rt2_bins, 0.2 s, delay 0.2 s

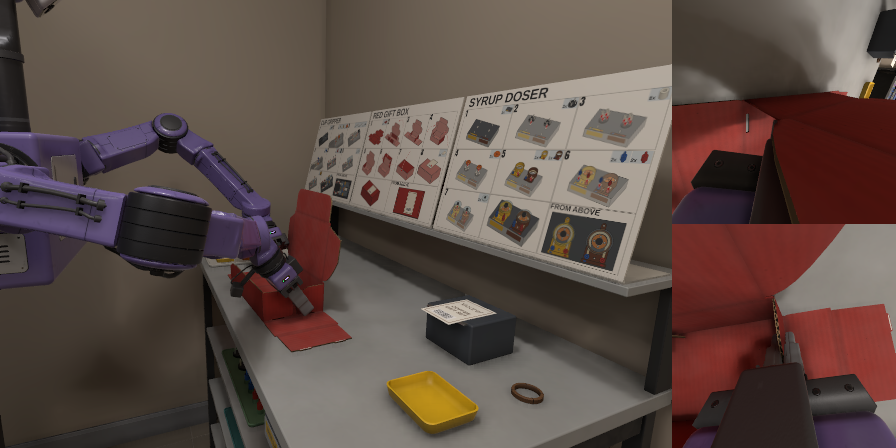R 573 -107 881, 58 7 -81, 11 -99 0, 7. L 577 77 898, 22 -64 -73, 1 -75 66, 0. Base. Camera 311 -922 1225, 37 91 -18, 93 -38 2

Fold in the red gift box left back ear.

0 128 128 128 128 128 128 255 117 151 130 127 126 128 255 128 128 128
